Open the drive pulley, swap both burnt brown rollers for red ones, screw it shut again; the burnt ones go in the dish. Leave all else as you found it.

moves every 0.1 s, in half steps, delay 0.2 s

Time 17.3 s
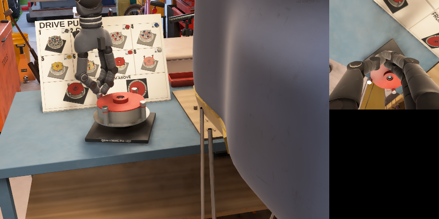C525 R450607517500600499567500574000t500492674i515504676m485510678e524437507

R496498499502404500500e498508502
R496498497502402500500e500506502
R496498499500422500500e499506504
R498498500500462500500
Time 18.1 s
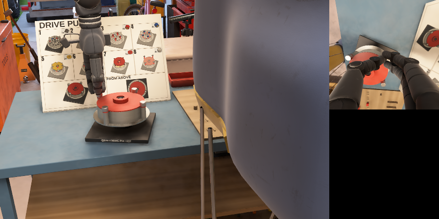C525 R450607516500600500475501597000t500492675i515503676m485509678e524437507

R496498501502504500500t500510495i500495498m500489495e506512511
R496496501502510500500t500504498i500501500m500495497e514518523
R498496502502528502500t500497501i500507502m500501499e529532547
R498496502502550502500t500494502i500509502m500504500e542550566
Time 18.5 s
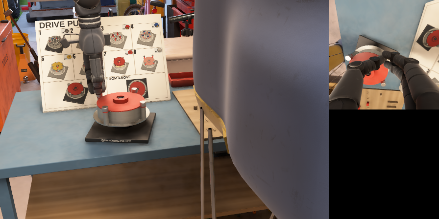C525 R450607516501600500476500597000t500492675i515503676m485509678e524438507

R498496502502578502500t500494502
R502498502502602500500t500495501i500504501m500503501
R504496503502612500500t500498501
R504498499500612500500
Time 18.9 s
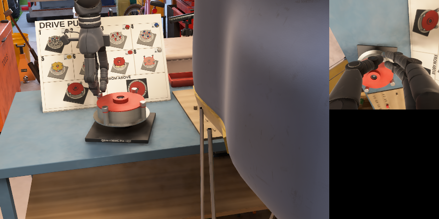C525 R449607517500600500519500598003t500486677i515512678m485512678e531446518

R504498499500610500500t500501500
R504500499502608500500
R504500499502606498500
R505498497500606498500
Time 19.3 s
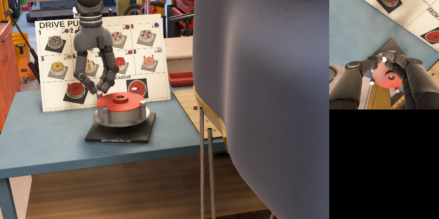C525 R450606518500600500585500552005t500485677i515513678m485513678e539456528

R505498497500606500500
R505500495502604500500e518550522
R505500495502600500500
R503498495502594500500
